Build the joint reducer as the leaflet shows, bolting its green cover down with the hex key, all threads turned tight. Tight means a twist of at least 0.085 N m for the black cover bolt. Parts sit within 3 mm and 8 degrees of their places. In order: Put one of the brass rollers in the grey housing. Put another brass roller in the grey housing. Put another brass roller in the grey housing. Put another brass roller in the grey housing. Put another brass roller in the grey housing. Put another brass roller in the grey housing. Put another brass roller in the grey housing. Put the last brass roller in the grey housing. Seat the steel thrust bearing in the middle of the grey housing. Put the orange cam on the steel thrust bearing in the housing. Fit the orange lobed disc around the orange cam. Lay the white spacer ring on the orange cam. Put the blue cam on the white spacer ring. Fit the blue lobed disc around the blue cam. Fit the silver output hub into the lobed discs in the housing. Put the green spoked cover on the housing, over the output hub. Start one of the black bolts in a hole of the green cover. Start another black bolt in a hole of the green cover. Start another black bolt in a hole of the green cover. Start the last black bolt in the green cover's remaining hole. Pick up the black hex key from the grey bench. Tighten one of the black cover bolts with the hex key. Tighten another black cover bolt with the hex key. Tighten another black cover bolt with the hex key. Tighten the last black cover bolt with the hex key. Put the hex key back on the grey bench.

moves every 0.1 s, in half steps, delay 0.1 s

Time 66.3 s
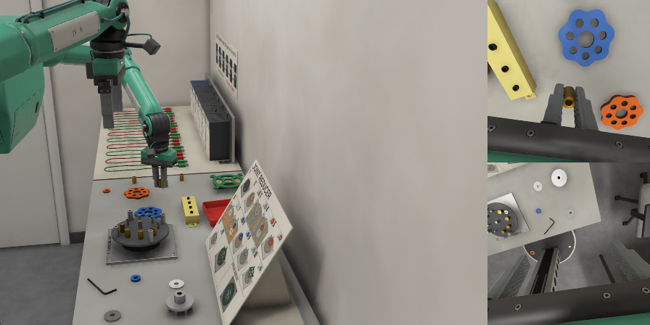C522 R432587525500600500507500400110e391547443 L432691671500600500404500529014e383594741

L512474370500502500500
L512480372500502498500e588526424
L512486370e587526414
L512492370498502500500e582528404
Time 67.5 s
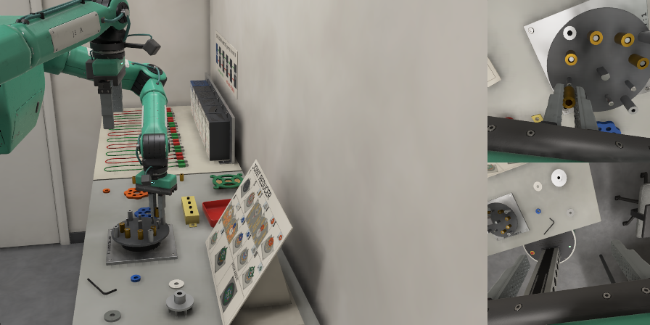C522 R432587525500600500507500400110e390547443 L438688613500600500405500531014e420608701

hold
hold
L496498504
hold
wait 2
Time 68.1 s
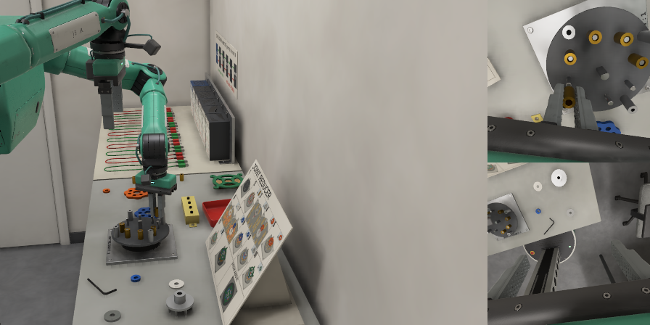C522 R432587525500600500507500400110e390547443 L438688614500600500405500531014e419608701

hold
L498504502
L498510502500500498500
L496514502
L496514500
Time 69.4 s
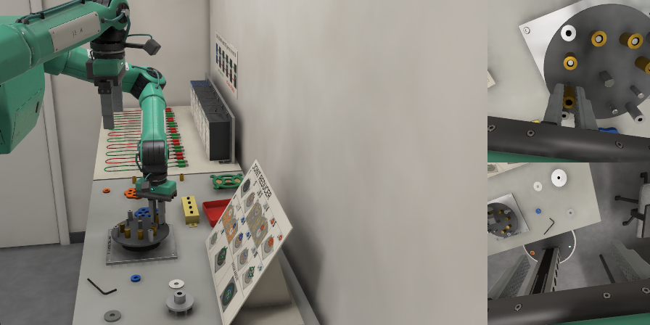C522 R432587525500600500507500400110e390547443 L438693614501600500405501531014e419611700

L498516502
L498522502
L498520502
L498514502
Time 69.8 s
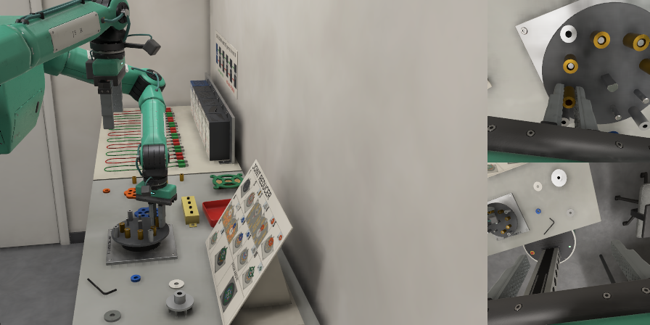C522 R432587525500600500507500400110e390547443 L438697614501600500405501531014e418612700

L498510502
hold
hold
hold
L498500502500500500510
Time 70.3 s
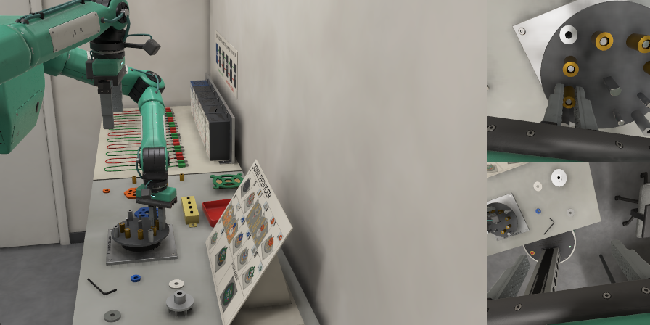C522 R432587525500600500507500400110e390547443 L438699614501600500405501531014e418613699

L498500502500500500509
hold
hold
L498488502
L498466502
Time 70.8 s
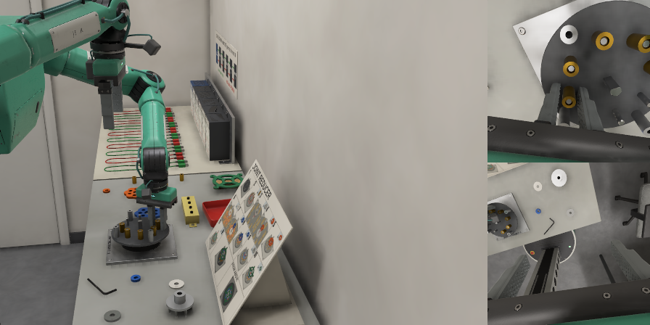C522 R432587525500600500507500400110e390547443 L438699614501600500405500531023e418613699

L500446502
L498440502
L496450515
L494470541500498500500
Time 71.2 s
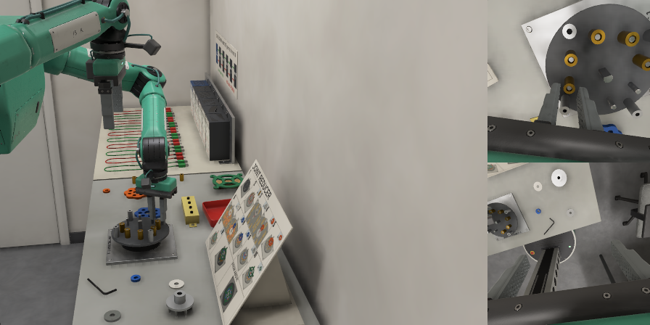C522 R432587525500600500507500400110e390547443 L438689614501600500405501531023e419609701

L492486573500494500500
L489496602500490500500e453474582
L487502622500486500507e438470591
L486504628500482500500
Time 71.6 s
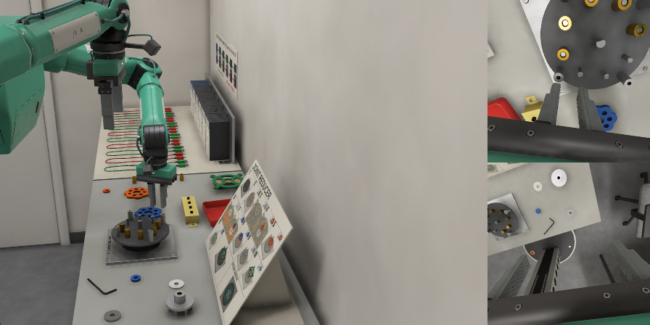C522 R432587525500600500507500400110e390547443 L437685628501600501404501527023e413604714

L486506630500480502500
L486508630500478502500
L488508628500476500500
L488510626500476500500
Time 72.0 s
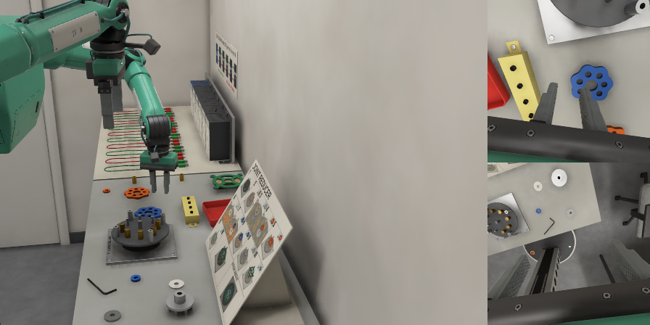C522 R432587525500600500507500400110e390547443 L434687659500600500401500511030e390597736

L488512628500476500500e419468553
L488514626500478500500
L488516626500478500500
L486520626500480500500
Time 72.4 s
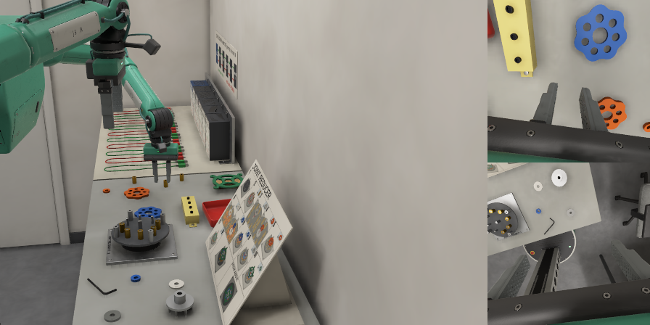C522 R432587525500600500507500400110e390547443 L432689682500600500400500496030e377592744

L487524622500482500500
L489530614502486500500
L490532594502490500500
L493530565500494500500
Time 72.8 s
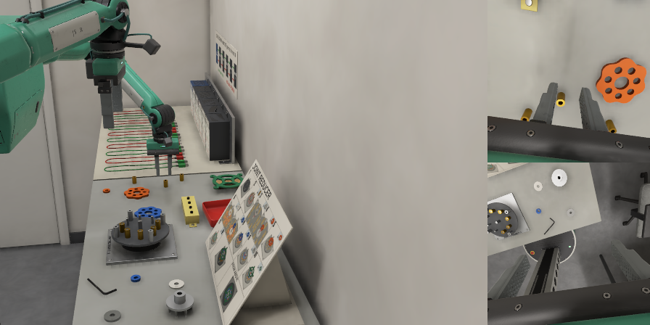C522 R431587525500600500507500400110e390547443 L429696711500600500402500481030e362589750

L496520535
L497508512
L498500502502500500500
hold
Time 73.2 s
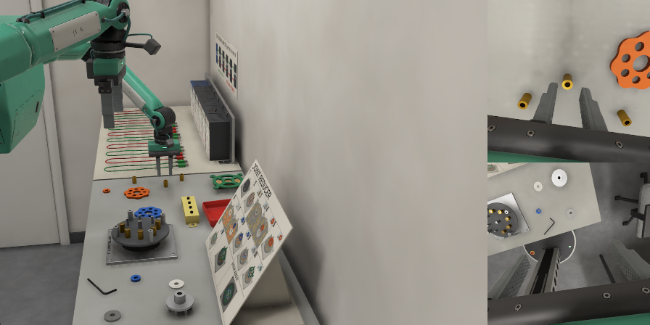C522 R432587525500600500507500400110e391547443 L429700718500600499402500480030e361589750

L498498498
hold
hold
L498498496
hold
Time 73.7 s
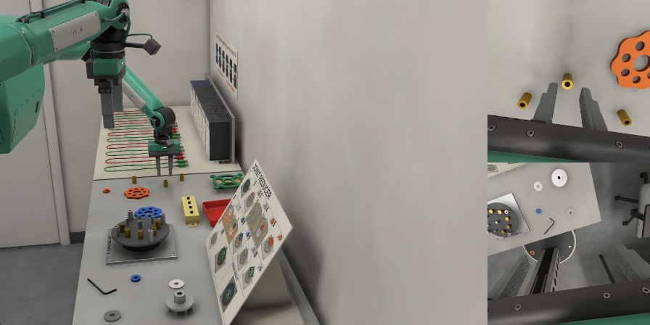C522 R432587525500600500507500400110e391547443 L429700718500600500402500480030e361589750

hold
hold
L500522500e519506494
L502544502
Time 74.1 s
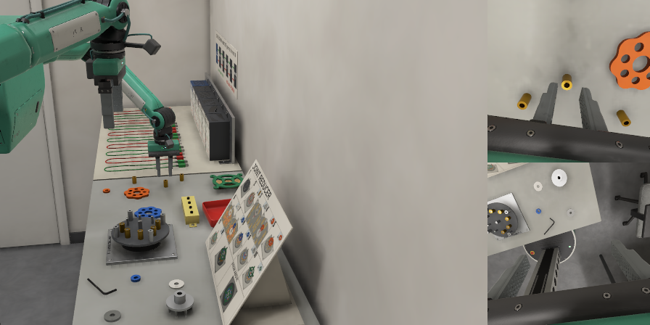C522 R432587525500600500507500400110e391547443 L429700718500600500402500480030e361589750

L504552500
L500546498
L498528498
L498508500
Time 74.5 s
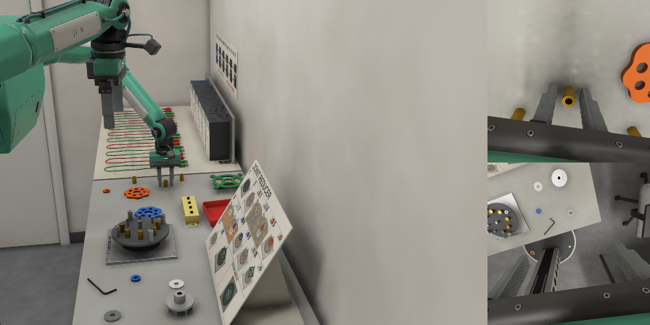C522 R432587525500600500507500400110e391547443 L429711718500600500402500480030e367593748

L498502500500500500470
hold
hold
hold
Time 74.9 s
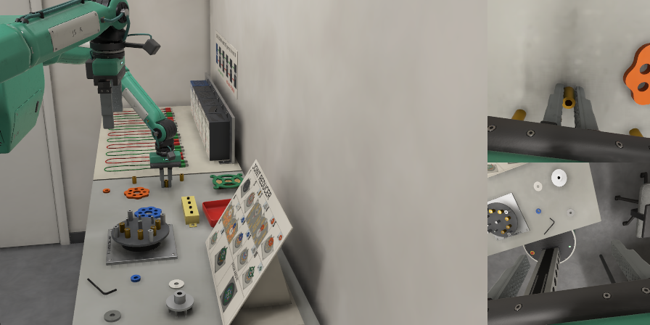C522 R432587525500600500507500400110e390547443 L430711718500600500402500480014e367594747

hold
hold
L493478495
L494456485500498500500
L495438454500494500500
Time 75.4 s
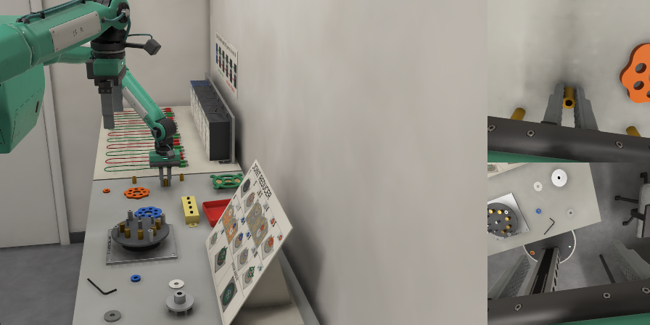C522 R432587525500600500507500400110e391547443 L429708717500600500402500480014e366593748

L493434422500490500500
L490440396500488500500
L491454384500484500500e537504488
L490466376500482500500
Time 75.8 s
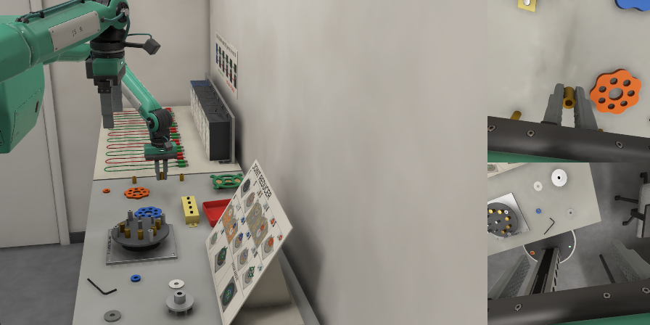C522 R431587525500600500507500400110e391547443 L428696700500600500404500472014e366591749

L490472374500480500500
L488476377500480500500
L488480377500480500500
L488484375500478500500e577538451
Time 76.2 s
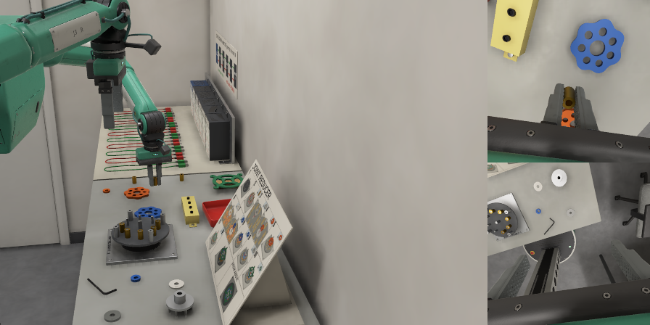C522 R432587525500600500507500400110e391547443 L426690670500600500410501457014e380597742

L490486374500480500500e580540443
L490488372500482500500e581544433
L488490375500482500500e576546425
L489494381498484500500e570546420
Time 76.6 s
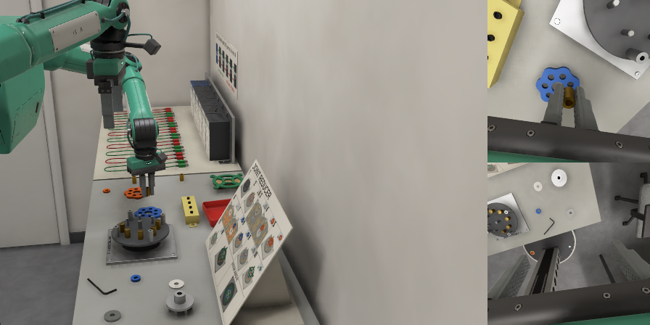C522 R432587525500600500507500400110e391547443 L425688646500600501416501446014e393604732

L490496390498488498500e562542421
L491500417
L492502445500498500500
L495502474
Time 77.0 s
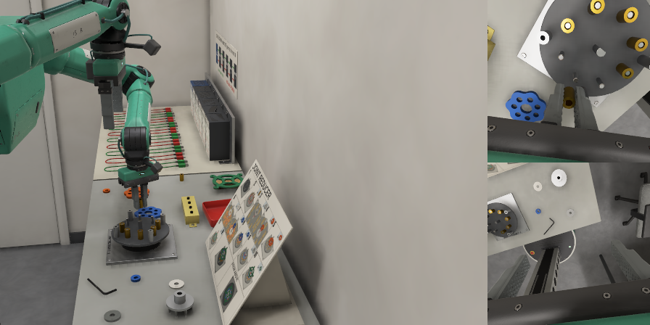C522 R432587525500600500507500400110e391547443 L423688624501600501420501440014e408614714

hold
hold
hold
hold
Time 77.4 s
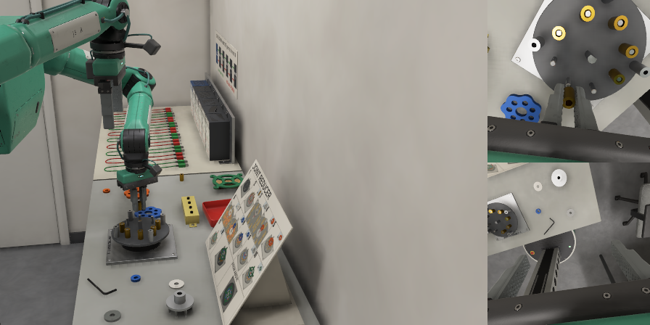C522 R432587525500600500507500400110e390547443 L423688623500600500420501439014e408614713

hold
hold
L498500504
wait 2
L498498500
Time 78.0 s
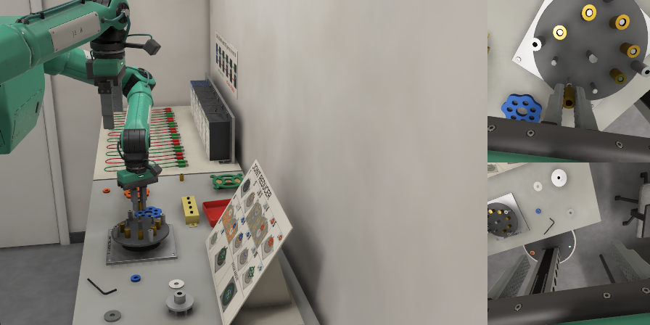C522 R432587525500600500507500400110e390547443 L423688624500600500420500439014e408614713

hold
L498500500
L498506500500498498500
L496512500
L496514502
L498512502
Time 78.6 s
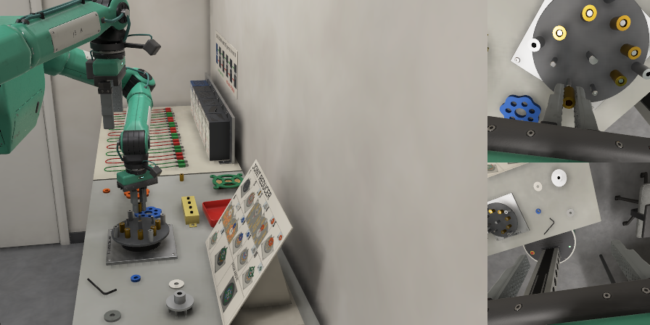C522 R432587525500600500507500400110e390547443 L423690624501600500421501439014e407615713

L498510502
L498508500
L498508500
L498506500
